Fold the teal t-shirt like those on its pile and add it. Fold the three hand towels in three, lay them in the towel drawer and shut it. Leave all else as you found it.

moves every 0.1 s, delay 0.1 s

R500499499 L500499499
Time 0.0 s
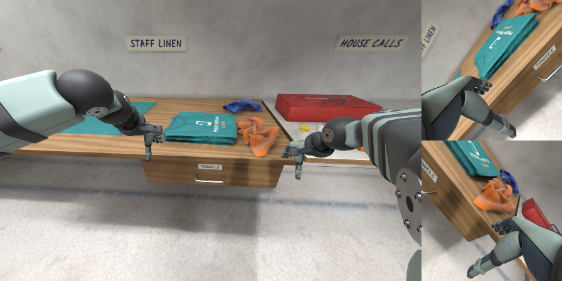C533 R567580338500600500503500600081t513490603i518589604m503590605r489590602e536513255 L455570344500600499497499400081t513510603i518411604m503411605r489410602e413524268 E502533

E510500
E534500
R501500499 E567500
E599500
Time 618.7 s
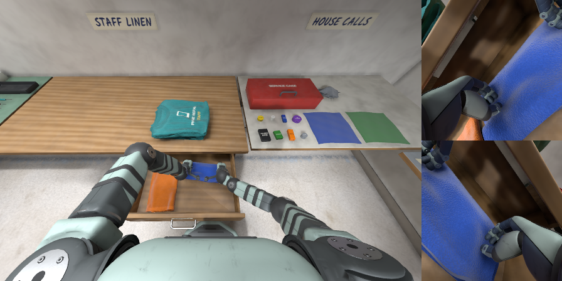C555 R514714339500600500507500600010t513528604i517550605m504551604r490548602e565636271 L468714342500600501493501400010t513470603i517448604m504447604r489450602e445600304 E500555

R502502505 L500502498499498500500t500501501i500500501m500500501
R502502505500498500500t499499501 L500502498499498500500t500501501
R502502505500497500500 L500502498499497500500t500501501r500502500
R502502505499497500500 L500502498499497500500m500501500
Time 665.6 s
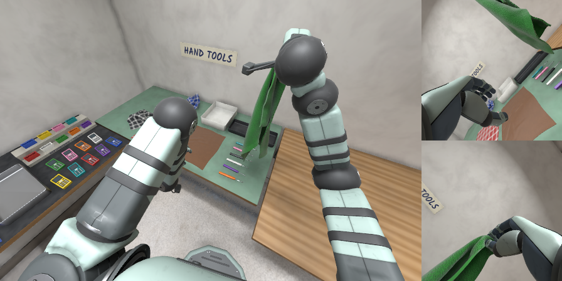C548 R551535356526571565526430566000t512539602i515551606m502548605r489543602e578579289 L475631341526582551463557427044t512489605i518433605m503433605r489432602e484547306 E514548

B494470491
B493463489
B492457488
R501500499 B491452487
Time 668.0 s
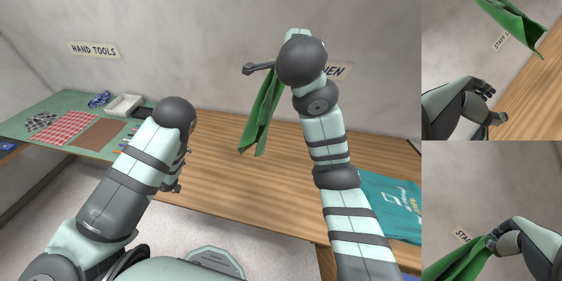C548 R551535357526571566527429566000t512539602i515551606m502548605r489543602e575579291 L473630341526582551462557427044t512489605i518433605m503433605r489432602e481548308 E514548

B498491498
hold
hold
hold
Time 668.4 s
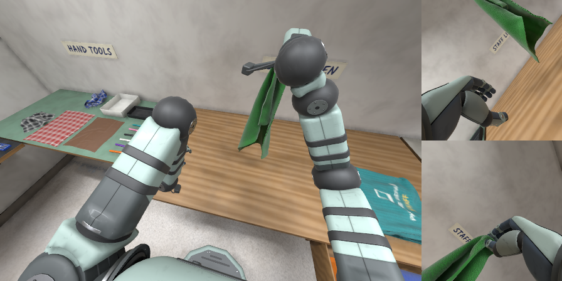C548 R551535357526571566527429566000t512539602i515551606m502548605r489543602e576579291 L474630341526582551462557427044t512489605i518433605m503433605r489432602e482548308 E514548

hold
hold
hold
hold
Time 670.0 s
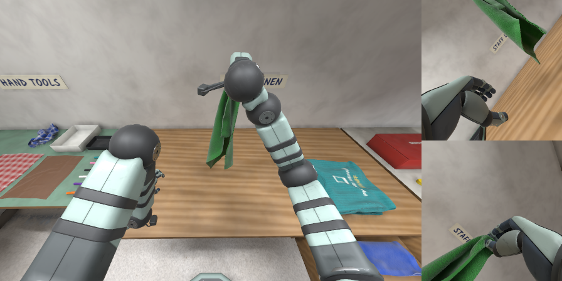C542 R519537363509571570510429570000t512539602i515551606m502548605r489543602e560581306 L448632330513582556481557420044t512489605i518433605m503433605r489432602e463550299 E500542

hold
hold
hold
hold
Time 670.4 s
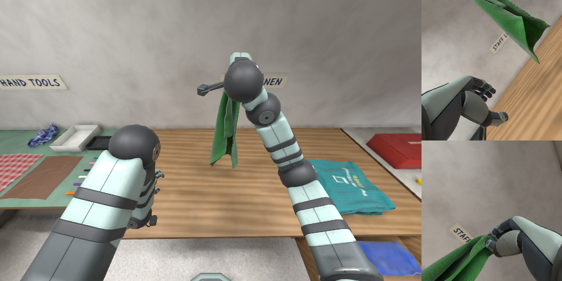C542 R519537363509571570510429570000t512539602i515551606m502548605r489543602e560581306 L448632330513582556481557420044t512489605i518433605m503433605r489432602e463550299 E500542

hold
hold
hold
hold
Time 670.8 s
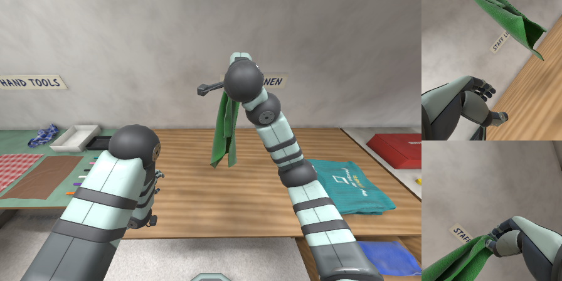C542 R519537363509571570510429570000t512539602i515551606m502548605r489543602e559581306 L448632330513582556481557420044t512489605i518433605m503433605r489432602e463550299 E500542

hold
hold
hold
hold
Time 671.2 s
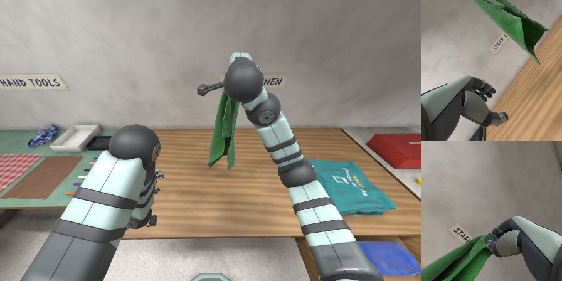C542 R519537363509571570510429570000t512539602i515551606m502548605r489543602e559581306 L448632330513582556481557420044t512489605i518433605m503433605r489432602e463550299 E500542

hold
hold
hold
hold
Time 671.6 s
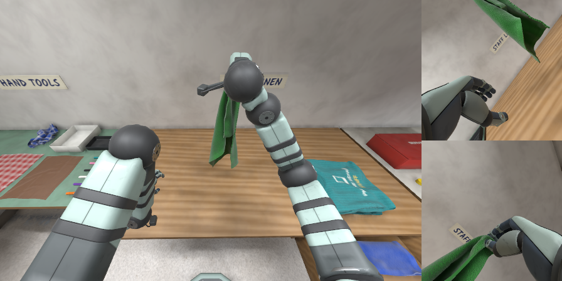C542 R519537363509571570510429570000t512539602i515551606m502548605r489543602e559581306 L448632330513582556481557420044t512489605i518433605m503433605r489432602e463550299 E500542

hold
hold
hold
hold
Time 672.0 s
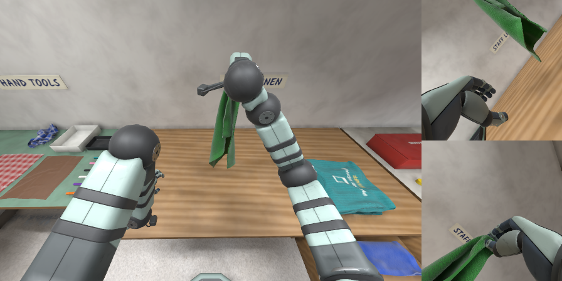C542 R519537363509571570510429570000t512539602i515551606m502548605r489543602e559581306 L448632330513582556481557420044t512489605i518433605m503433605r489432602e463550299 E500542

hold
hold
hold
hold
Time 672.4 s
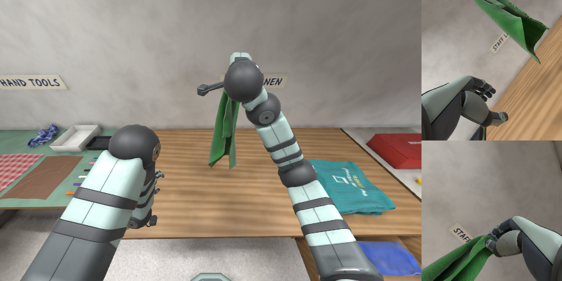C542 R519537363509571570510429570000t512539602i515551606m502548605r489543602e559581306 L448632330513582556481557420044t512489605i518433605m503433605r489432602e463550299 E500542

hold
hold
hold
hold
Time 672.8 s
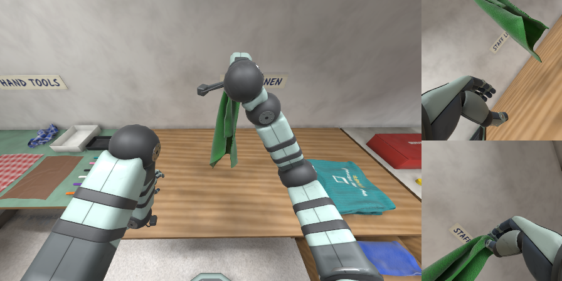C542 R519537363509571570510429570000t512539602i515551606m502548605r489543602e559581306 L448632330513582556481557420044t512489605i518433605m503433605r489432602e463550299 E500542

hold
hold
hold
hold
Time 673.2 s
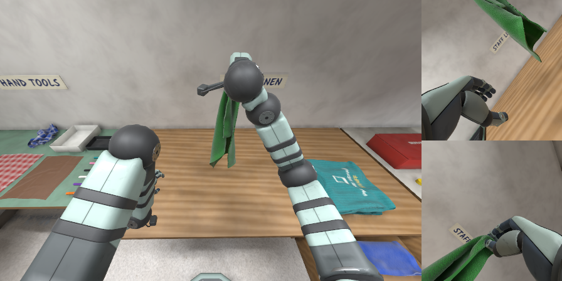C542 R519537363509571570510429570000t512539602i515551606m502548605r489543602e559581306 L448632330513582556481557420044t512489605i518433605m503433605r489432602e463550299 E500542

hold
hold
hold
hold
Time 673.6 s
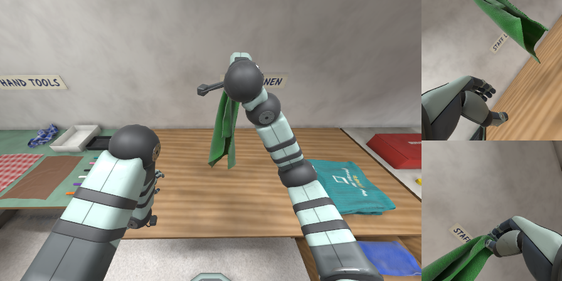C542 R519537363509571570510429570000t512539602i515551606m502548605r489543602e559581306 L448632330513582556481557420044t512489605i518433605m503433605r489432602e463550299 E500542

hold
hold
hold
hold
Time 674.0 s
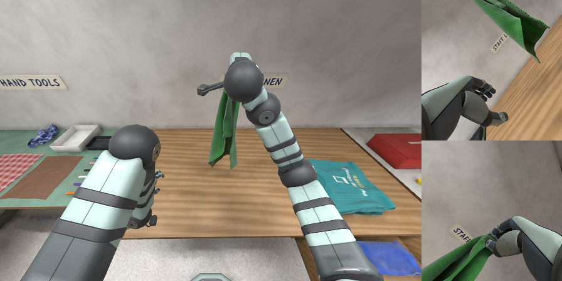C542 R519537363509571570510429570000t512539602i515551606m502548605r489543602e559581306 L448632330513582556481557420044t512489605i518433605m503433605r489432602e463550299 E500542

hold
hold
L501501500500499499500
L501504503500496498500
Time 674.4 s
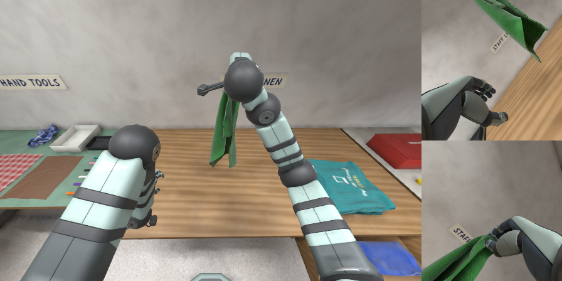C542 R519537363509571570510429570000t512539602i515551606m502548605r489543602e559581306 L448632330513582556481557420044t512489605i518433605m503433605r489432602e463550299 E500542

L502508506499493497500e493501502
L503510508499491496500e489501503
L504513510498489494500e486501503
L507514513497487492500e483502503
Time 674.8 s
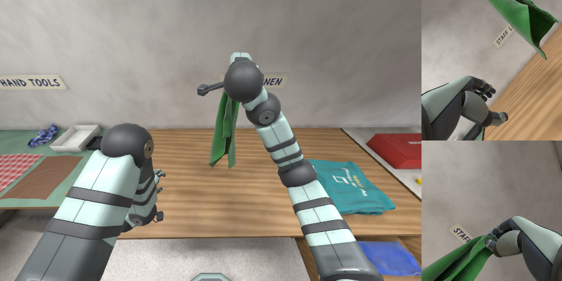C542 R519537363509571570510429570000t512539602i515551606m502548605r489543602e559581306 L448636334511582556493557418044t512489605i518433605m503433605r489432602e460549300 E500542

L510515514495485491500
L514515515493483489500e479500501
L519512516491482487500e475499500
L523509516489483485500e473498499
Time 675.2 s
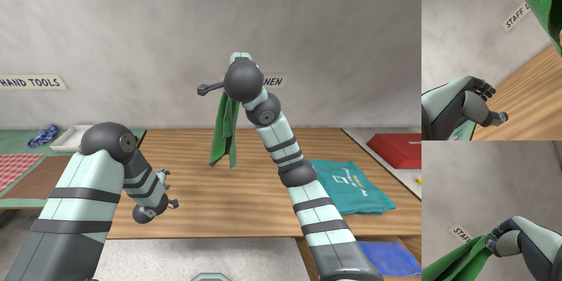C542 R519537363509571570510429570000t512539602i515551606m502548605r489543602e559581306 L453643341511585551521549415044t512489605i518433605m503433605r489432602e450549301 E500542

L529503515487487486500e472497497
L535497509486497492500e471496495
L541496498485508496500e471499495
L549499487483512489500e462508495
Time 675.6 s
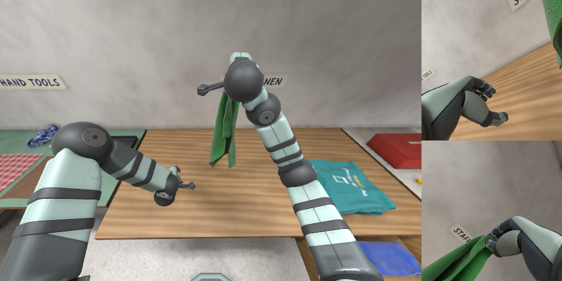C542 R519537363509571570510429570000t512539602i515551606m502548605r489543602e559581306 L466644346519591536538527412044t512489605i518433605m503433605r489432602e438549300 E500542

L553496483481511479500e454521495
L551484488483510472500e448527491
L543467496488511470500e448528486
L531454503494511471500e452528482
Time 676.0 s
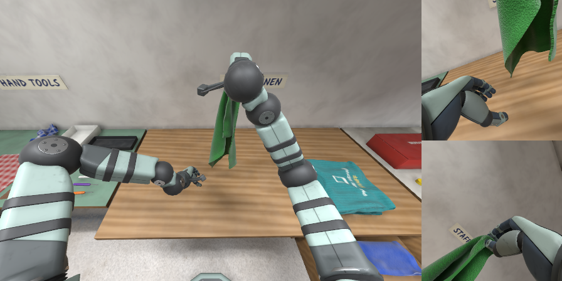C542 R519537363509571570510429570000t512539602i515551606m502548605r489543602e559582306 L489640340551586508526493404044t512489605i518433605m503433605r489432602e420555297 E500542

L518443508500511473500e455526478
L504439511506510476500e460523476
L492438513509508478500e465520475
L483444513509505481500e471518476
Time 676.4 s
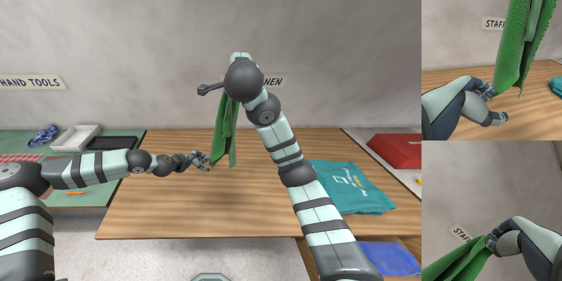C542 R519537363509571570510429570000t512539602i515551606m502548605r489543602e560582306 L496615344579561499507490401044t512489605i518433605m503432605r489432602e401565288 E500542

L477453511507502483500e477516478
L474463509504500486500e480514479
L475471507503499489500e484511482
L480478504502499491500e491508488
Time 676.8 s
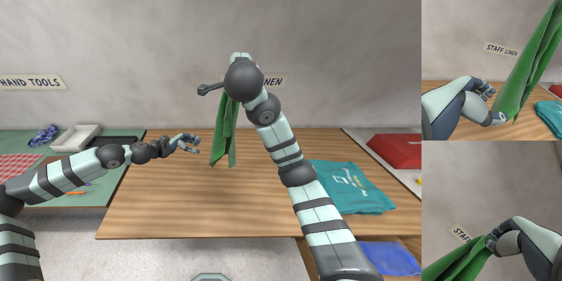C542 R519537363509571570510429570000t512539602i515551606m502548605r489543602e560582306 L485594350592539502503498400044t512489605i518433605m503432605r489432602e389573276 E500542

L487485502502499494500e494506492
L494493500e497502496
hold
hold
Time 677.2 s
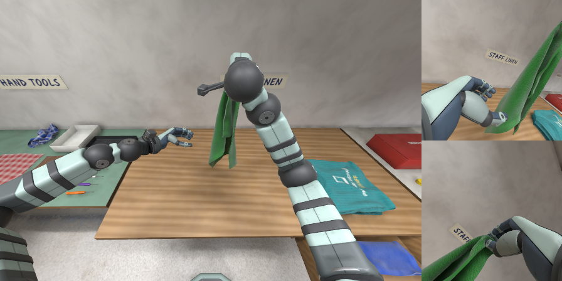C542 R519537363509571570510429570000t512539602i515551606m502548605r489543602e560581306 L481590351594534504504500400044t512489605i518433605m503432605r489432602e387574273 E500542

hold
hold
L502499498
L503499498
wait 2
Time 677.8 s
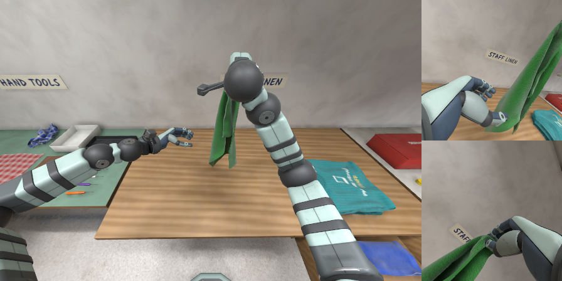C542 R519537363509571570510429570000t512539602i515551606m502548605r489543602e560581306 L481590350594534504504500400044t512489605i518433605m503432605r489432602e387574273 E500542

hold
L506494501500505499500t501501500i500499500m500499500r500499500
L512490504500509498500i500498500
L514488506500511498500t500502500m500498500r500498500
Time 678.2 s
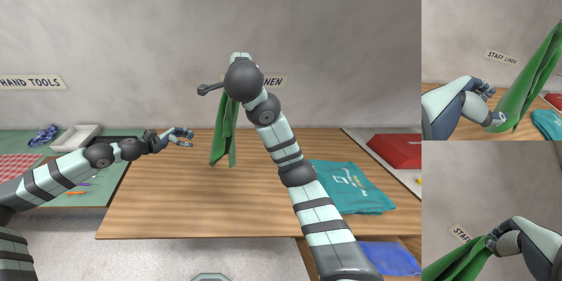C542 R519537363509571570510429570000t512539602i515551606m502548605r489543602e560581306 L482589351594534501501500400044t512489605i518433605m503432605r489432602e388573275 E500542

L515489506500512498500
L514489506500512498500t500502500i500498500m500498500r500498500
L514489505500511498500
L514489505500511497500t500502500i500498500m500498500r500498500
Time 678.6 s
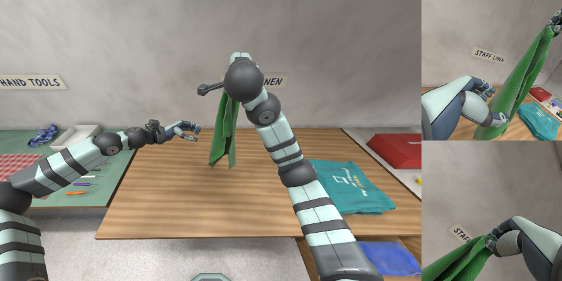C542 R519537363509571570510429570000t512539602i515551606m502548605r489543602e560581306 L488585353594531484484500401048t513491605i518431605m503430605r489430602e393572281 E500542

L514489505500512497500
L514489505499512498500t500502500i500498500r501498500
L515489505500510498500i500499500m500499500
L514494501500506499500r500499500
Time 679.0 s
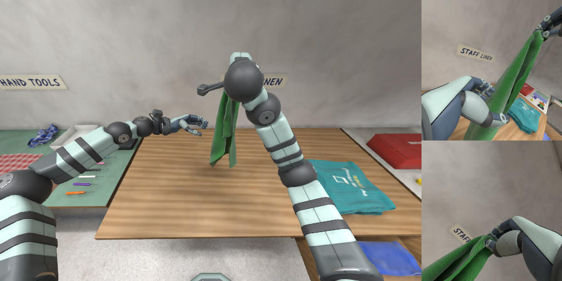C542 R519537363509571570510429570000t512539602i515551606m502548605r489543602e560581306 L493580355591527468467500406051t512492605i518429605m503429605r489428602e400571288 E500542

L512500496
L510502494
L509502494500500500500
L510502494
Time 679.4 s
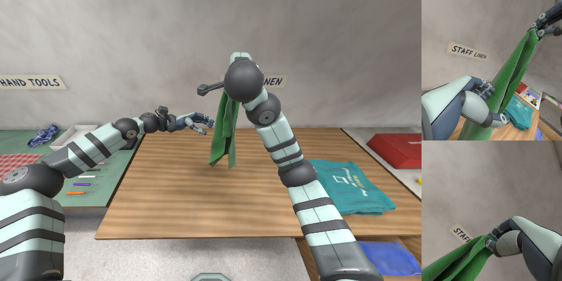C542 R519537363509571570510429570000t512539602i515551606m502548605r489543602e560581306 L499579355589526463462500408052t512493605i518428605m503428605r489427602e404570291 E500542

L511503495
L511503495
L510502495
L507501496
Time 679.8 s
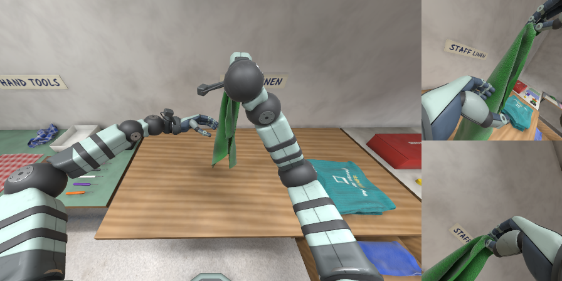C542 R519537363509571570510429570000t512539602i515551606m502548605r489543602e560581306 L502580353589526463462500408052t512493605i518428605m503428605r489427602e405571291 E500542

hold
hold
L500499498
hold
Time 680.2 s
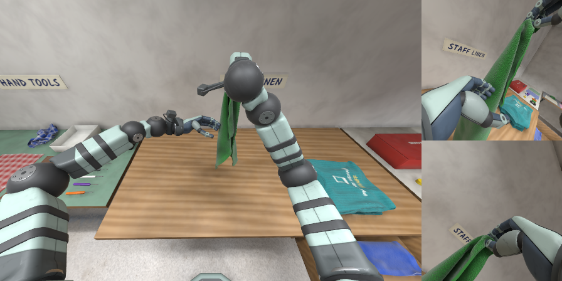C542 R519537363509571570510429570000t512539602i515551606m502548605r489543602e560581306 L504581353589526463461500408052t512493605i518428605m503428605r489427602e405571292 E500542

hold
hold
hold
hold
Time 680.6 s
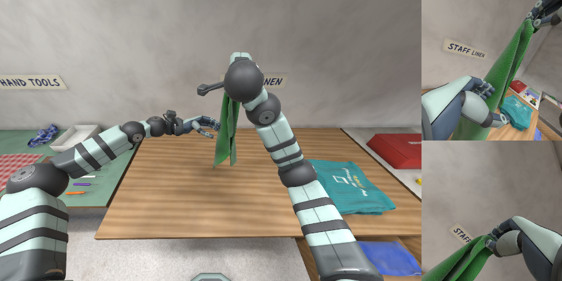C542 R519537363509571570510429570000t512539602i515551606m502548605r489543602e560581306 L504581353589526463462500408052t512493605i518428605m503428605r489427602e405571292 E500542

hold
hold
hold
hold
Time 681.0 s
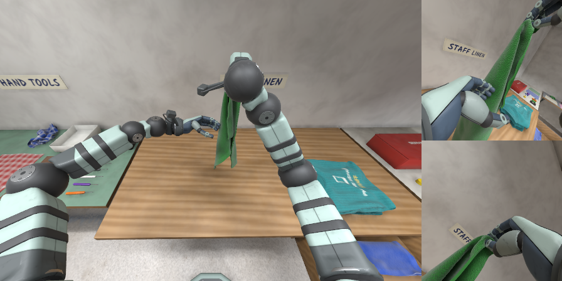C542 R519537363509571570510429570000t512539602i515551606m502548605r489543602e560581306 L504581353589526463462500408052t512493605i518428605m503428605r489427602e405571292 E500542

hold
hold
hold
hold
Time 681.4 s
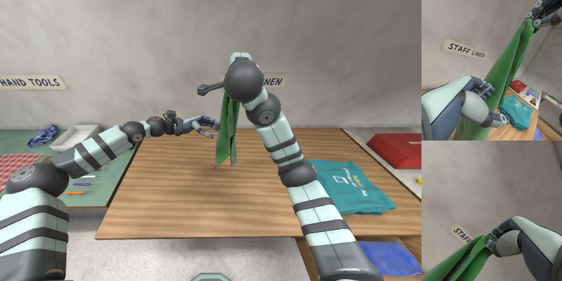C542 R519537363509571570510429570000t512539602i515551606m502548605r489543602e560581306 L504581353589526463462500408052t512493605i518428605m503428605r489427602e405571292 E500542

hold
hold
hold
hold
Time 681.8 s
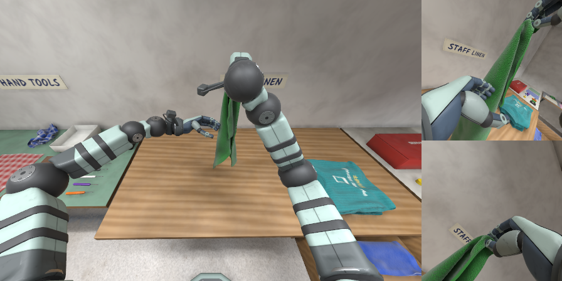C542 R519537363509571570510429570000t512539602i515551606m502548605r489543602e560581306 L504581353589526463462500408052t512493605i518428605m503428605r489427602e405571292 E500542

hold
hold
hold
hold
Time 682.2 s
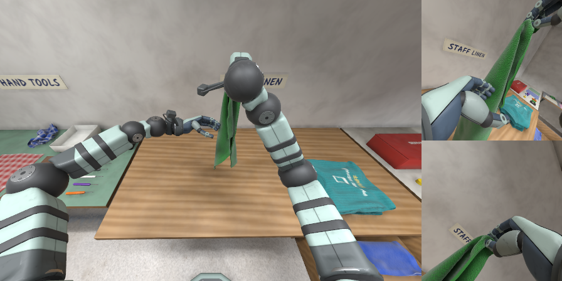C542 R519537363509571570510429570000t512539602i515551606m502548605r489543602e560581306 L504581353589526463462500408052t512493605i518428605m503428605r489427602e405571292 E500542

hold
hold
hold
hold
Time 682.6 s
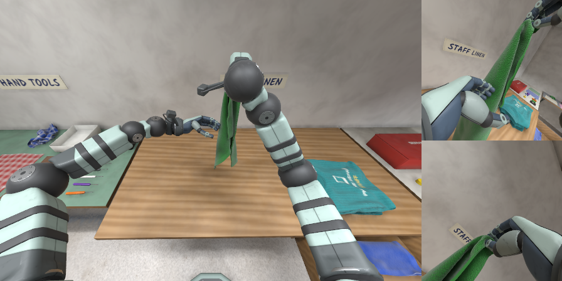C542 R519537363509571570510429570000t512539602i515551606m502548605r489543602e560581306 L504581353589526463462500408052t512493605i518428605m503428605r489427602e405571292 E500542

hold
hold
L499499498500497499500
L498499497500494499500
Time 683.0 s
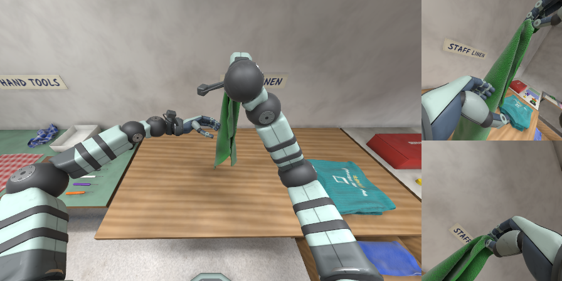C542 R519537363509571570510429570000t512539602i515551606m502548605r489543602e560581306 L504581353589526463462500408052t512493605i518428605m503428605r489427602e405571292 E500542

L497500496500493498500e492508495
L497500495500493498500e493509495
L498500496500493498500
L498499496500492499500
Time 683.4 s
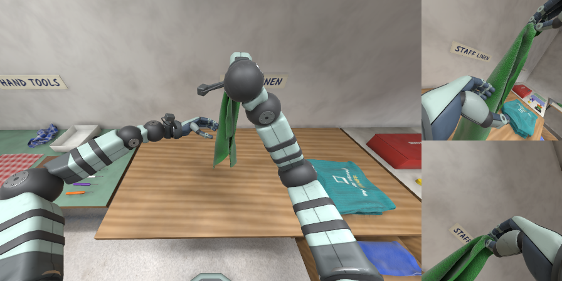C542 R519537363509571570510429570000t512539602i515551606m502548605r489543602e560581306 L503581352593523471470501404053t512493605i518428605m503428605r489427602e402573289 E500542

L501499495500492499500
L503499495500492498500
L504500495499492498500
L504500495499492498500
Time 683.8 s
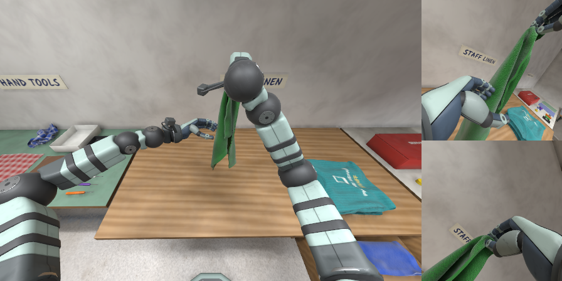C542 R519537363509571570510429570000t512539602i515551606m502548605r489543602e560581306 L503581351596521484484501401053t512493605i518428605m503428605r489427602e399575287 E500542

L504499494500492498500
L504500494500491498500
L504500495500491498500
L504500495500492498500
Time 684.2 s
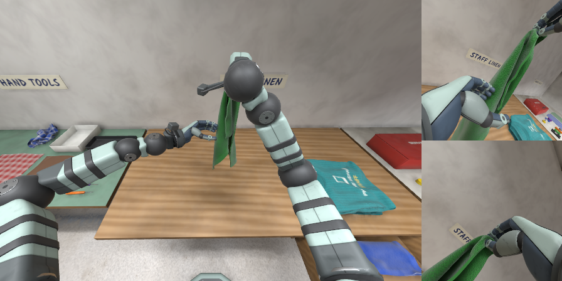C542 R519537363509571570510429570000t512539602i515551606m502548605r489543602e560581306 L504581350598518495495501400053t512493605i518428605m503428605r489427602e398575286 E500542

L504500494500492498500
L504499494500492498500
L504499495500492498500
L504500495500492498500
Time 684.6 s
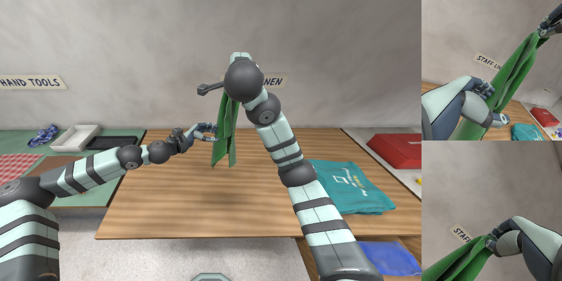C542 R519537363509571570510429570000t512539602i515551606m502548605r489543602e560581306 L505581349599515507507501400053t512493605i518428605m503428605r489427602e398576286 E500542

L503500496500495499500
hold
hold
hold
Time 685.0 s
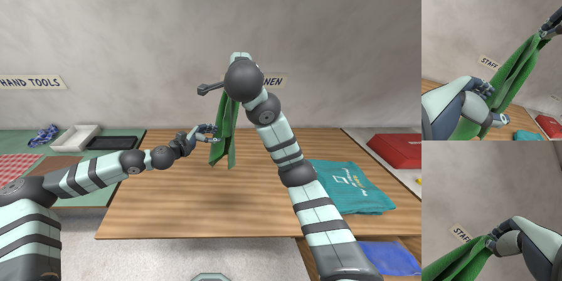C542 R519537363509571570510429570000t512539602i515551606m502548605r489543602e560581306 L506581348598514515515500401053t512493605i518428605m503428605r489427602e399577287 E500542

hold
hold
hold
L500499499
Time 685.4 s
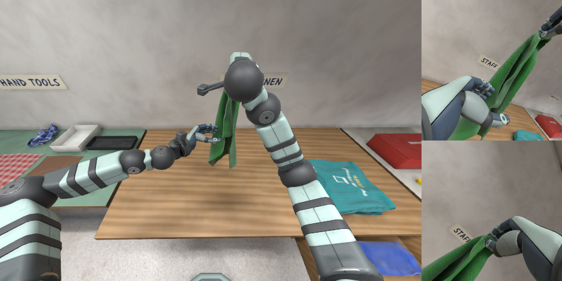C542 R519537363509571570510429570000t512539602i515551606m502548605r489543602e560581306 L506581348598514514514500401053t512493605i518428605m503428605r489427602e399577287 E500542

hold
hold
hold
hold
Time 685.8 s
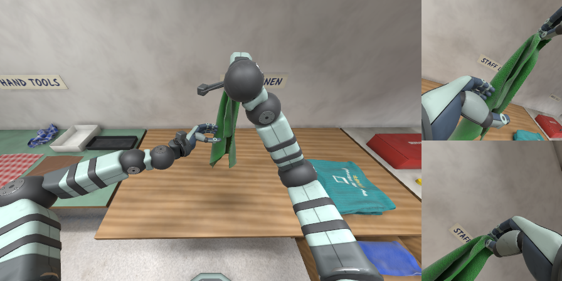C542 R519537363509571570510429570000t512539602i515551606m502548605r489543602e560581306 L506581348598514514514500401053t512493605i518428605m503428605r489427602e399577287 E500542

L501499498
hold
hold
hold
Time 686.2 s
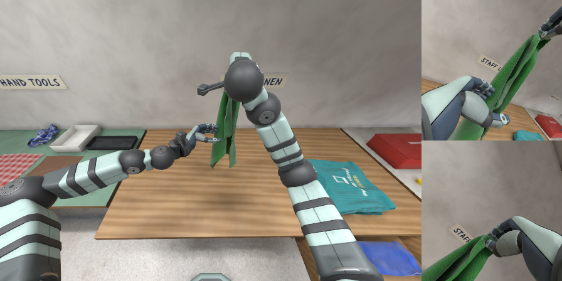C542 R519537363509571570510429570000t512539602i515551606m502548605r489543602e560581306 L506581348598514514514500401053t512493605i518428605m503428605r489427602e399577287 E500542

hold
hold
hold
hold
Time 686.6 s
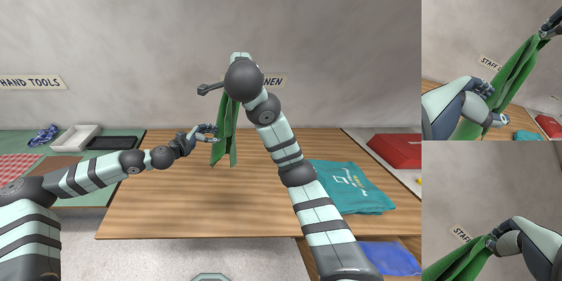C542 R519537363509571570510429570000t512539602i515551606m502548605r489543602e560581306 L506581348598514514514500401053t512493605i518428605m503428605r489427602e399577287 E500542

hold
hold
hold
hold
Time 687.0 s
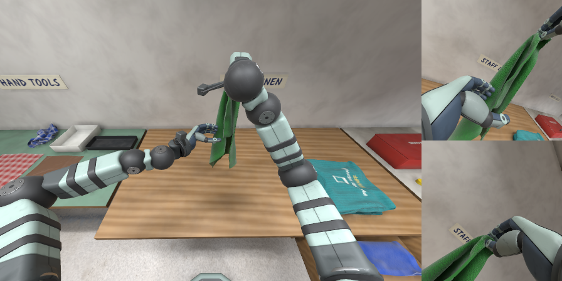C542 R519537363509571570510429570000t512539602i515551606m502548605r489543602e560581306 L506581348598514514514500401053t512493605i518428605m503428605r489427602e399577287 E500542

hold
hold
hold
hold
L499497498500500499500
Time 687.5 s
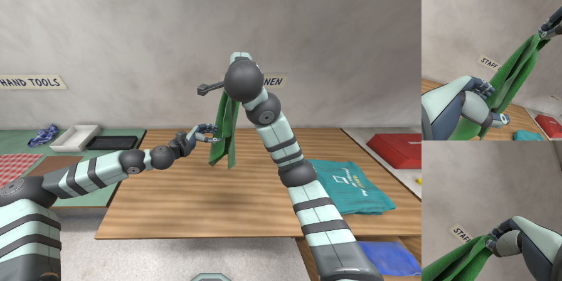C542 R519537363509571570510429570000t512539602i515551606m502548605r489543602e560581306 L506581348598514514514500401053t512493605i518428605m503428605r489427602e399577287 E500542

L497495497500500497500
L495494496501500496500
L496493497501500496500
L499489499501500495500
